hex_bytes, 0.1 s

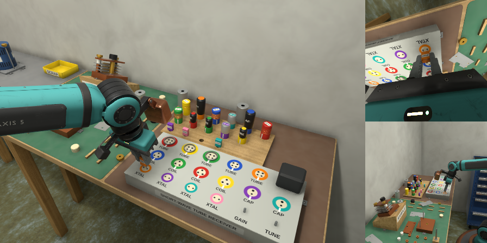R -116 510 523, 13 96 23, -88 0 48, 20. Camera 598, -1 59 81, 100 1 0

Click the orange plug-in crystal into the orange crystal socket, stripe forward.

80E7FE843800800800FF4
